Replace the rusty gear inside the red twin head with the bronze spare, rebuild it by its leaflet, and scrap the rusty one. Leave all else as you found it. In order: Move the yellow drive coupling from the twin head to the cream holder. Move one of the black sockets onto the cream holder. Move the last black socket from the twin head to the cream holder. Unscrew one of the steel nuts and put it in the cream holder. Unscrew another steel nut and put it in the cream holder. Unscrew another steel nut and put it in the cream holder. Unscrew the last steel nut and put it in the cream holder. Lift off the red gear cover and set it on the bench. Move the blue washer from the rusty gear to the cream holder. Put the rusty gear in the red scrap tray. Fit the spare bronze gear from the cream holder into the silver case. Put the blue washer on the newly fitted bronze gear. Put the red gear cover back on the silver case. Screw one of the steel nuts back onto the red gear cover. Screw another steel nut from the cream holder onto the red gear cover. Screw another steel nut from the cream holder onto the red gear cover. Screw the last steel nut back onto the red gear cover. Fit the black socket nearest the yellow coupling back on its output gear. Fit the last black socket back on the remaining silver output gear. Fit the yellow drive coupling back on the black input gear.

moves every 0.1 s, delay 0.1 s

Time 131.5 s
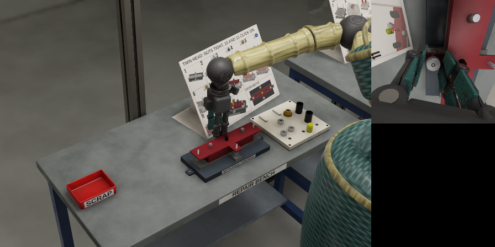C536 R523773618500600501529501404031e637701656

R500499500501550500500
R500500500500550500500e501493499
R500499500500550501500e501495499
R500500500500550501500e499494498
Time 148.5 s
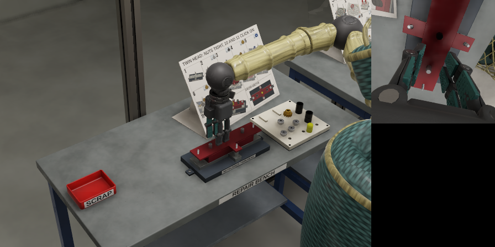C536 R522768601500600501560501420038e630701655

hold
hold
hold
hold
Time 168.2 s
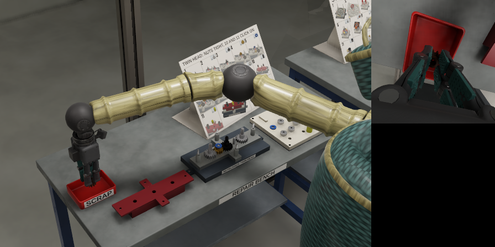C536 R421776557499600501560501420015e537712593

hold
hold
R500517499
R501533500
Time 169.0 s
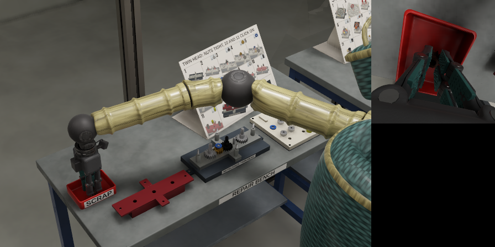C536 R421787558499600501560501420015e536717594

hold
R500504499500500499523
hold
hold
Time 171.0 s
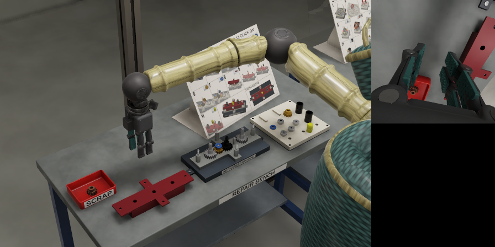C536 R462765583499600501560502420038e571700629

R546501528e544499528
R546500528e545500526
R545500527e546499524
R545501527e547500522
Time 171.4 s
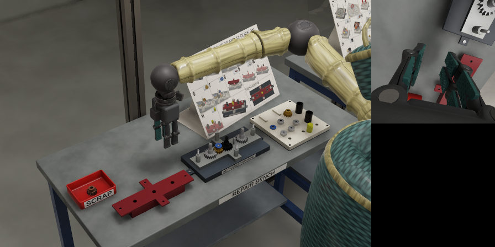C536 R482765595499600501560501420038e591699642

R545500528e546500519
R545500529e549501518
R545500528e549502516
R546501528e550503514
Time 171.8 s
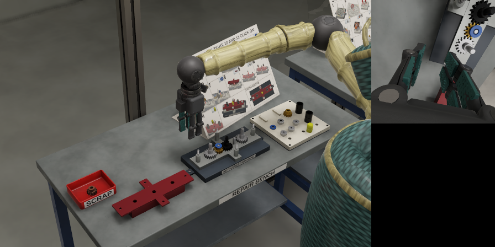C536 R502765607499600501560501420038e612699651

R546501528e552504512
R546501528e551504509
R545500528e551504507
R545499528e552505505
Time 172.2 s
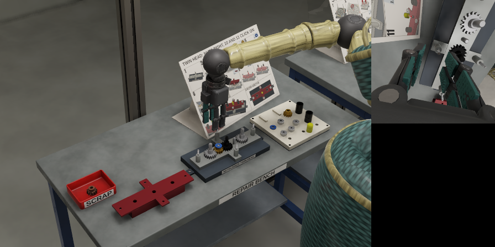C536 R522765619499600501560501420038e634701656

R545500527e552506503
R545501527e550506500
R545500528e551506498
R546500528e551509496
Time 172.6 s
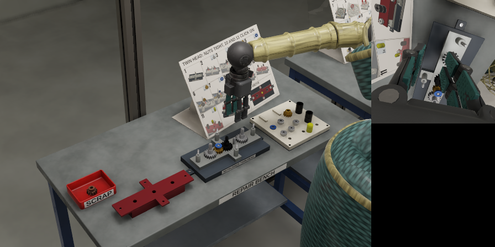C536 R542765631499600501560501420038e657703657

R546500527e551509494
R545500527e549509492
R544499527e547509490
R544499527e547509488
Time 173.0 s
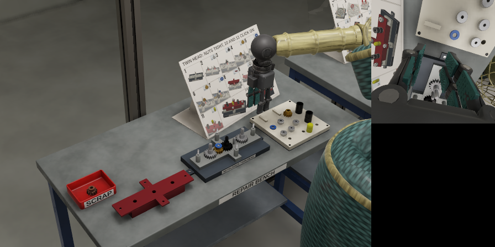C536 R562765644499600501560501420038e680707654

R545500527e545512487
R545501527
R542507526
R538513523
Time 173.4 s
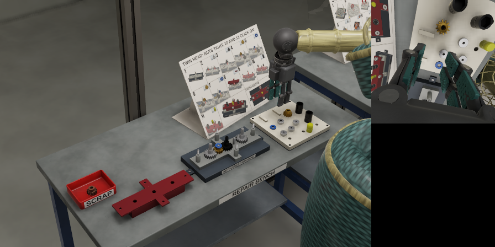C536 R582766656499600501560501420038e700712648

R527520516
R514522508
R505515502
R501504500
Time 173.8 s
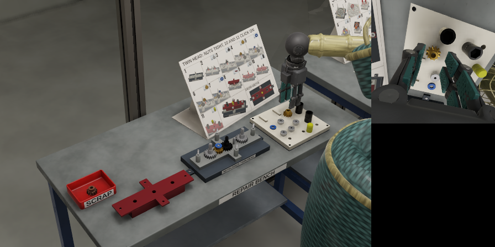C536 R592774662500600501560501420038e711716643

hold
hold
hold
R498500499
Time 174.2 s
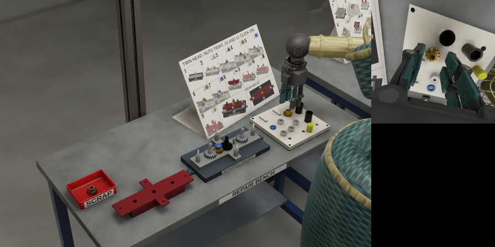C536 R592775662500600501560501420038e712717643

R499503499500497500500
R499508499500492500500
R499512499500489500500e498507501
R498513499500488500500
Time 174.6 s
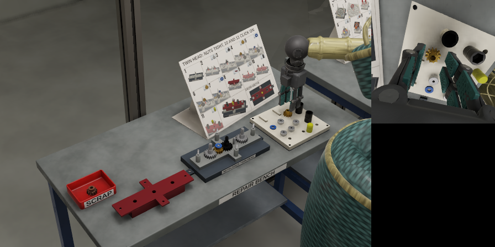C536 R591777662500600501566501425038e711717643

R499513500500491500500
R500511500
R500508499
hold
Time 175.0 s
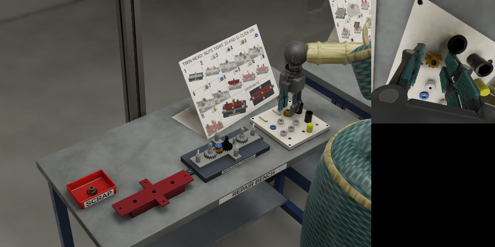C536 R591782662500600501574501432038e711719643

hold
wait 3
R499499498
hold
hold
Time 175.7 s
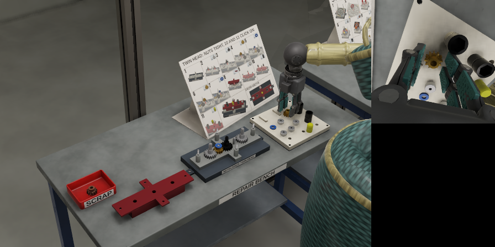C536 R591783661500600501574501432038e711719643

hold
R500499499500500500462
hold
hold
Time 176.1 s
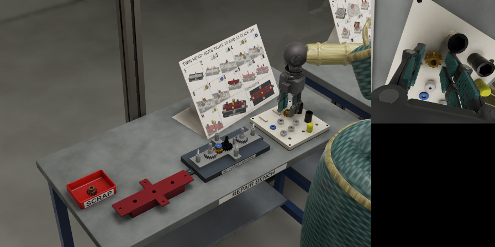C536 R591783661500600501574501432033e711719643

R500500500
hold
hold
R499494499
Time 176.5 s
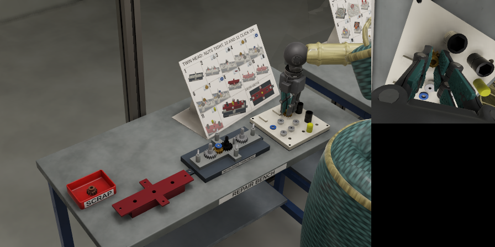C536 R591783661500600501574501432014e711719643

R499484499
R498472498
R495461495500501500500
R487461488500502500500
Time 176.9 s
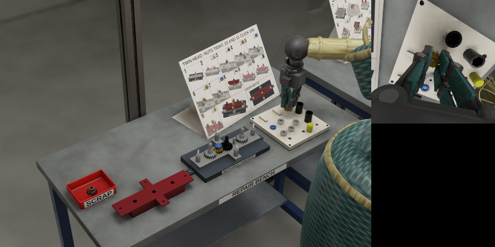C536 R591774661499600501573501432014e711717643

R478468481500503500500
R470478474500503499500e473489512
R466489468499503499500
R463497465499503500500
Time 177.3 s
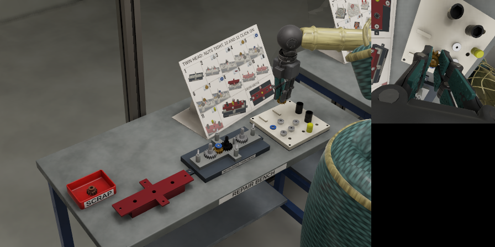C536 R580762652500600501570501429014e703712646

R462499465500503501500
R461499464500504501500e459491512
R461500464500504500500e455491511
R461500465500503500500e454489509
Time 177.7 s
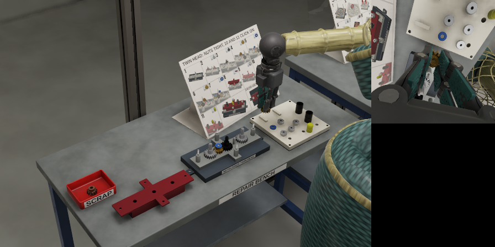C536 R564762636500600501566501425014e686706652

R461499465500503501500e454490507
R462499464500503501500e454492506
R462501464499503501500
R466504469499503500500
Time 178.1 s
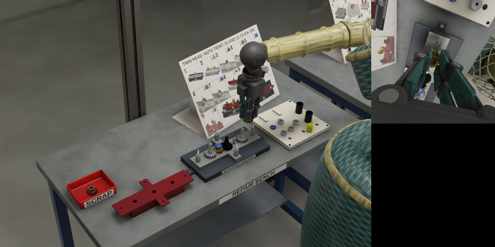C536 R547762621500600501563501422014e665702656

R474507477500502500500e467497501
R485512486500501501500e480504501
R494519494e492509502
R499521499e498510502
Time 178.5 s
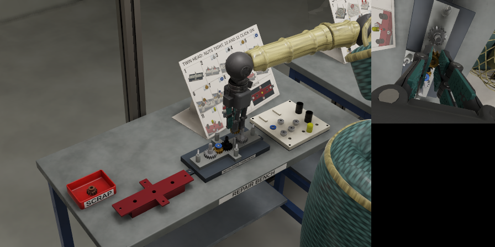C536 R537766612500600501561501421014e650700656

R501518500e501510502
R500514500
R500512499
R500513499
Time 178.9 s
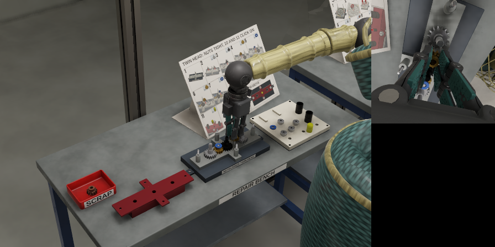C536 R537774612500600501561501421014e649704657

R500513499
R501510499
hold
R500500499
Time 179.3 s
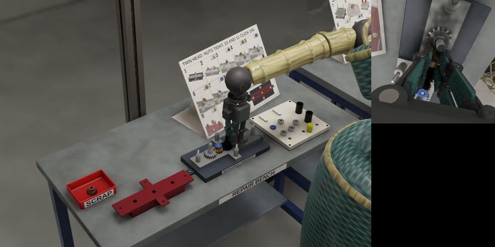C536 R538779612499600501561501421014e649706658

R500500499
hold
R500500499500500500523
hold
hold
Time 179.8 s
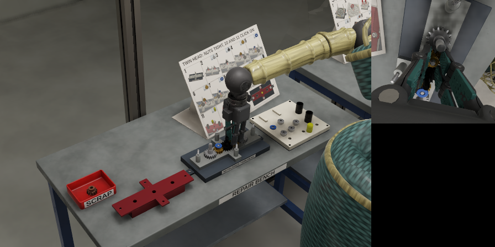C536 R538779612499600501561501421027e649706658

hold
R499495500
R499486500
R500480500e503493499
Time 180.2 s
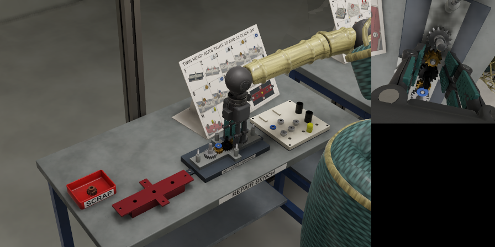C536 R537777612499600501561501421038e649706657

R500479499e502494499
R504481502e507494499
R510482508e513494498
R520485515e525497498
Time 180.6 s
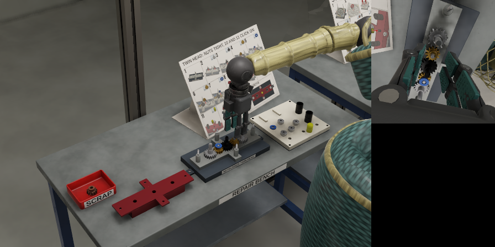C536 R539769613499600501561501421038e651702657

R531491523e539502498
R537496528e547507497
R539499529e548509495
R538500529e546509493
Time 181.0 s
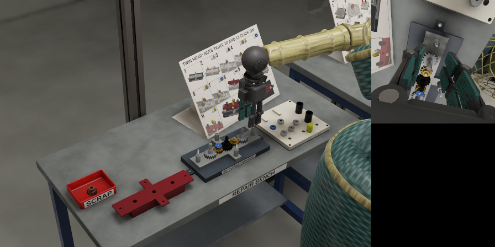C536 R552765623499600501561501421038e667703656

R538500529e546509491
R537504528e544513491
R535511526
R527517520
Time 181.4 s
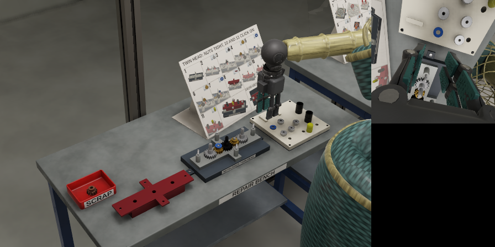C536 R569766636499600501561501421038e687708652

R516522511
R506518504
R502508501
R500501500
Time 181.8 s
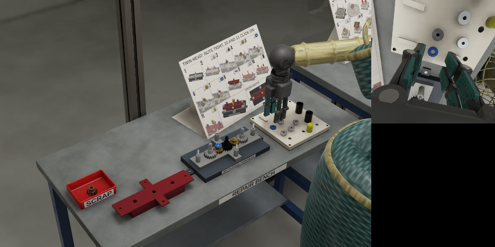C536 R575774641499600501561501421038e696712650

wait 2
R499500499
hold
R499500499
hold
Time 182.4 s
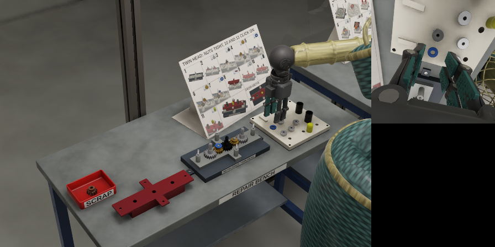C536 R575775641499600501561501421038e696712650

hold
hold
R499518499
R499534500e497513502
R500530500
